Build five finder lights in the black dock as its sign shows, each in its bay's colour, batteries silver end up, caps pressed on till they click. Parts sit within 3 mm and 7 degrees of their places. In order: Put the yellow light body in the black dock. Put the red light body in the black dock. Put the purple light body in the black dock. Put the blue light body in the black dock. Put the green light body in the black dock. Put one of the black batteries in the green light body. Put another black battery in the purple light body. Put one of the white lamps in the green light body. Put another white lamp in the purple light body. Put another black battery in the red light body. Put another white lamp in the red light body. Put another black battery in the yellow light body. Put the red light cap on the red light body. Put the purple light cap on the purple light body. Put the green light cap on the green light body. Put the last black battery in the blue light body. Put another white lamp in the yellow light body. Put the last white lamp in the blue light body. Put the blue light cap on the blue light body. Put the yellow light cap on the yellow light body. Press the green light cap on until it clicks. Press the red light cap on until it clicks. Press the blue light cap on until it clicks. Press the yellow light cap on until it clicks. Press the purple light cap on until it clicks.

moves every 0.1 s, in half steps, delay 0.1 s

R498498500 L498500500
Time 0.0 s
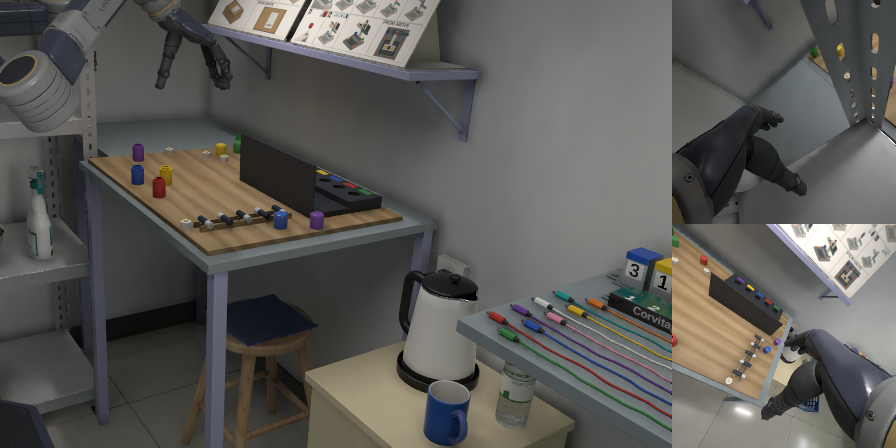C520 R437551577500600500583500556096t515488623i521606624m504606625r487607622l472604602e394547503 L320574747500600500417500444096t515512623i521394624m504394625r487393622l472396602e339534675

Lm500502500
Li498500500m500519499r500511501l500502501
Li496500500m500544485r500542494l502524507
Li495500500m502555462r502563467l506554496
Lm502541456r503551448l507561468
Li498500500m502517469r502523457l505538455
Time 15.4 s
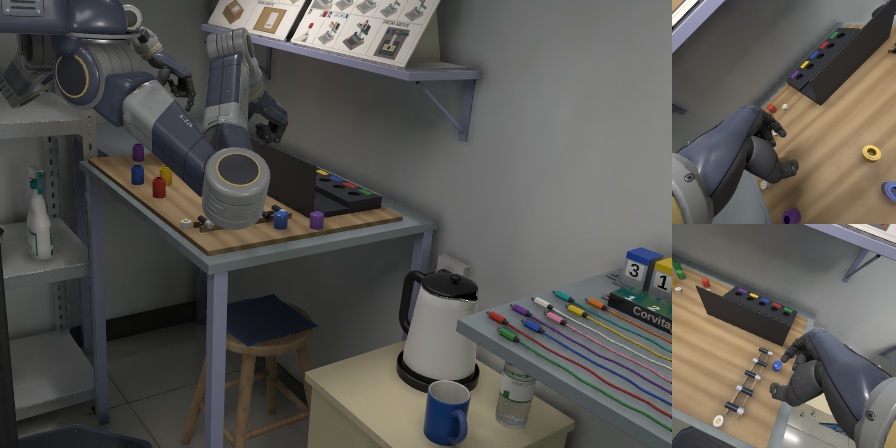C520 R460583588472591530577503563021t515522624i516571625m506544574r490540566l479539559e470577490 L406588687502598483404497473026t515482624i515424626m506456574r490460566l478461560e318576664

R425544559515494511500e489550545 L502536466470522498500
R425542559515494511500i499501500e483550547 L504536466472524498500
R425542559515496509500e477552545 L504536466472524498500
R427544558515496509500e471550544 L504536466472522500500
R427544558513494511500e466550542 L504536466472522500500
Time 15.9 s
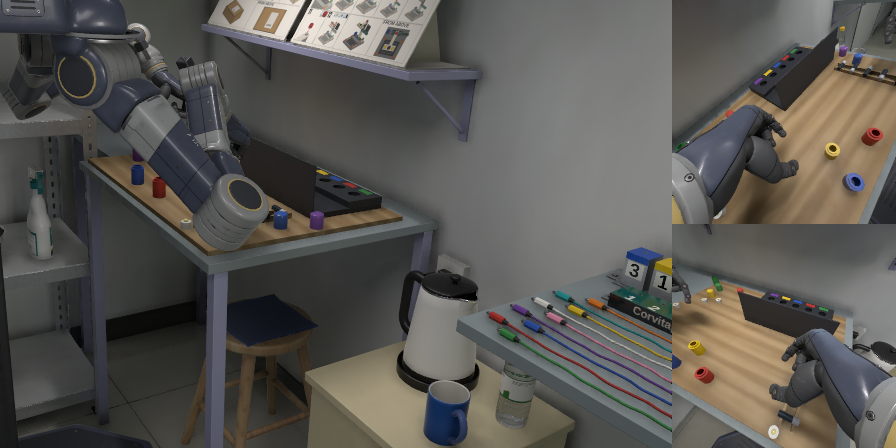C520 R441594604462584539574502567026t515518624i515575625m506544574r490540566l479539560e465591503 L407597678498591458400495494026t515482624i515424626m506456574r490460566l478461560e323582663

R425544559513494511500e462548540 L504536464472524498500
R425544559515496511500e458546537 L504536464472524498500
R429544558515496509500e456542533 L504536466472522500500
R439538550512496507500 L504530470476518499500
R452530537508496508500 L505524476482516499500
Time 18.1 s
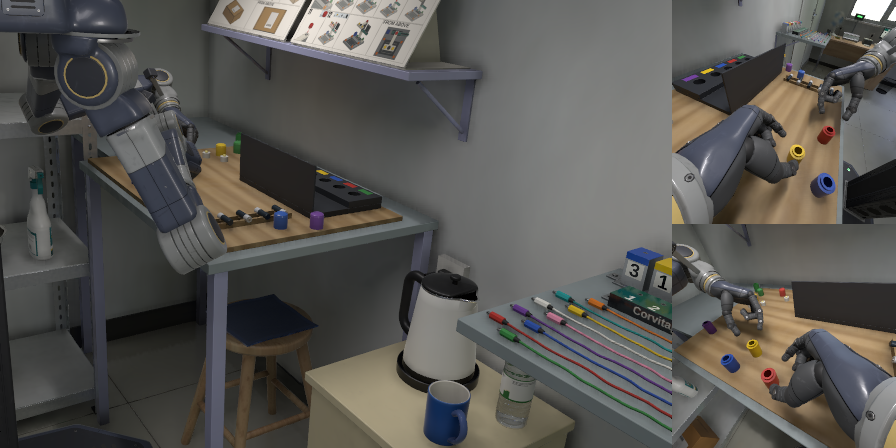C520 R414609626449571549569500572026t515518624i515575625m506544574r490540566l479539560e449605515 L408610665483571431403500524026t515482624i515424626m506456574r490460566l478461560e332589663

L494508466
L492518466
L492528474
L497528486e495508490
L500524494
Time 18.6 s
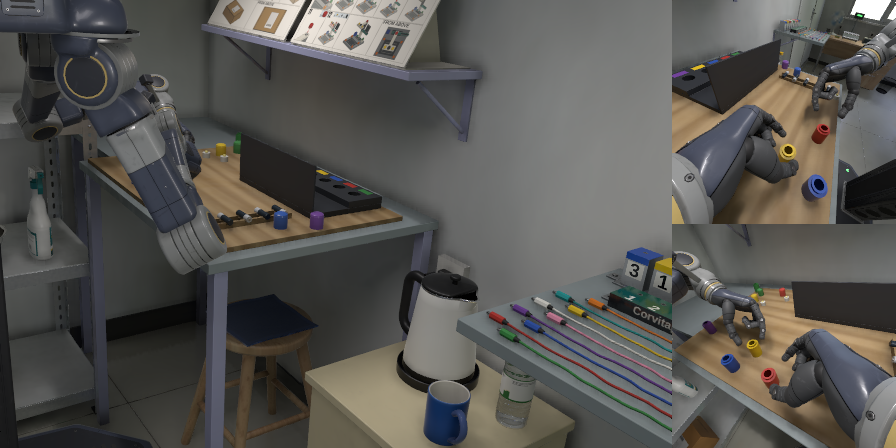C520 R414609626449571549569500572026t515518624i515575625m506544574r490540566l479539560e450606515 L407615658484571431403500524026t515482624i515424626m506456574r490460566l478461560e329593657

L500516498
L500510498
hold
hold
hold
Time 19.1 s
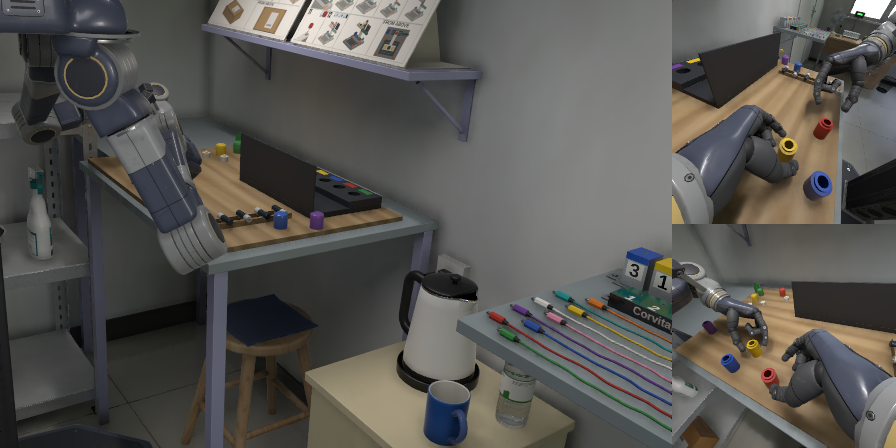C520 R414609626449571549569500572026t515518624i515575625m506544574r490540566l479539560e450606515 L407618658483571431403500524026t515482624i515424626m506456574r490460566l478461560e329594656

L498498498t500496500i500506500
L498498498502498500500
Lt500496500i500506500
Lt500496500i500506500
Li500506500
Lt500497500i500506499
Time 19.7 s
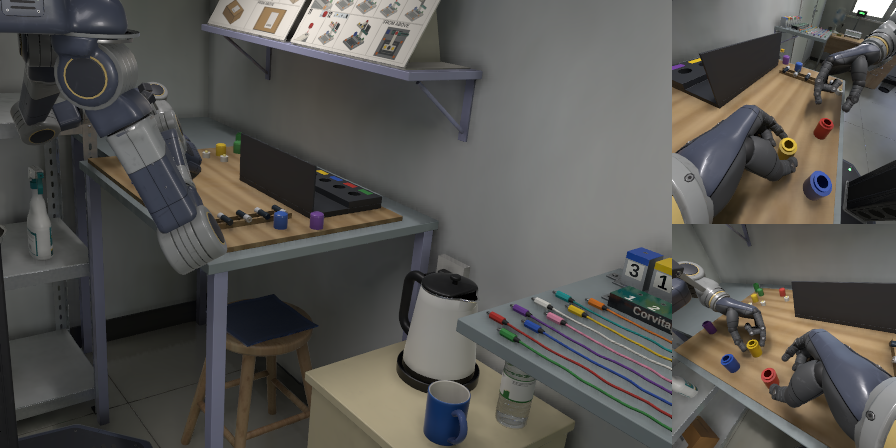C520 R414609626449571549569500572026t515518624i515575625m506544574r490540566l479539560e450606515 L407618658484571432403500523016t515476624i515433626m506456574r490460566l478461560e329594656

Lt499496500i500507499
L500496498t500497500i500504499l500500499
L502482498t500493498i501508498m500500498r500500498l500500498
L508464500t501488497i502511497m500500497r500500497l501500497
L526452502500498500500m500500497r500500497
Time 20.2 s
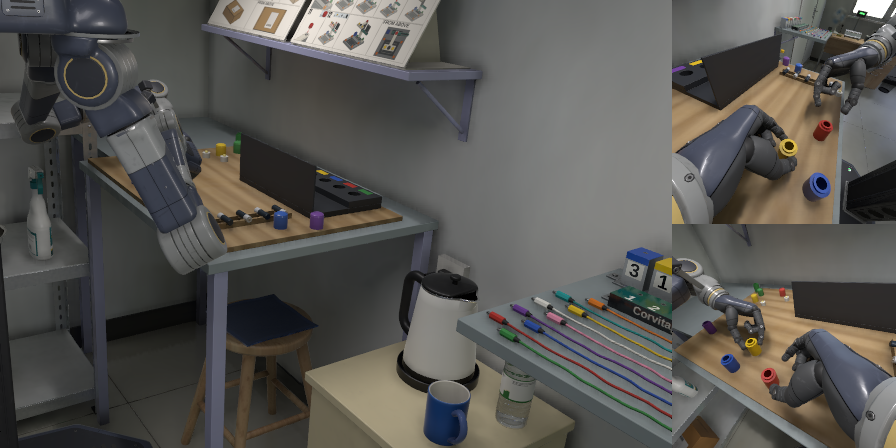C520 R414609626449571549569500572026t515518624i515575625m506544574r490540566l479539560e450606515 L407614659484571432403500523014t515475624i515436625m506456572r490460565l478461558e329593658

L545446507500492500500t501488498i502512497m500500497r500500497l501499497
L563444514500486500500m500500497r500500497e530472540
L575444518500484500500m500500497r500500497l500500498e539468544
L581446517500482500500t501488497m500500497r500500497l500500498e545470541
L581446517500482500500e546470537
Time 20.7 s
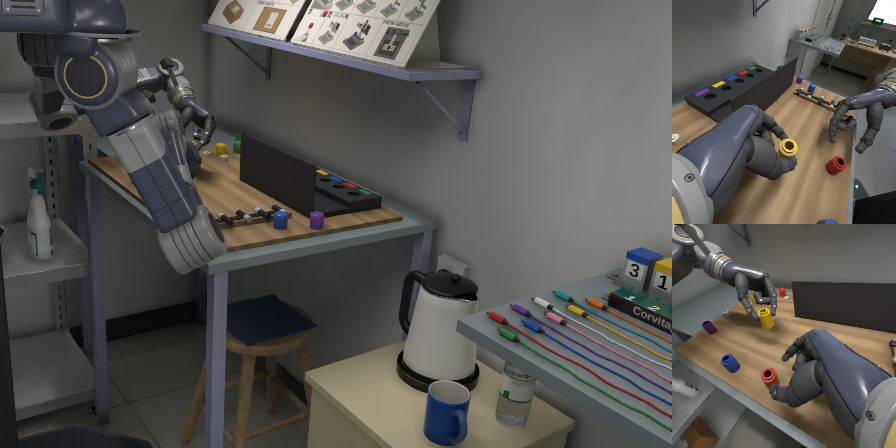C520 R414610626449571549569500572026t515518624i515575625m506544574r490540566l479539560e449605515 L426599663492571430401500511014t515475624i516436626m506456568r490460560l479460554e339585668

L579446517500482500500m500500497r500499497l500499498e548468535
L579446517500482498500e550466533
L581448517500482498500m500500497l500499498e552466529
L583452517500482500500e554464525
L587470519500480500500m500499498r500499499e557470519
